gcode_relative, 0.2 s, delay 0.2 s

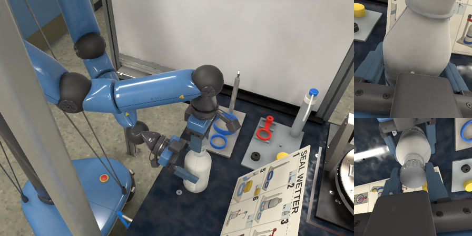R 618 -25 223, 0 0 -100, 13 99 0, 40. L 626 -25 95, 96 -7 -26, -7 -100 0, 83. Base. Camera 732 -558 915, -22 63 -74, 94 34 2

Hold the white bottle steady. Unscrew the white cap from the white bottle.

T1 G91 G1 X0.0 Y0.0 Z0.0 A0.0 B0.0 C0.0 S1.2
T2 G91 G1 X0.0 Y0.0 Z0.0 A0.0 B0.0 C0.0 S94.0
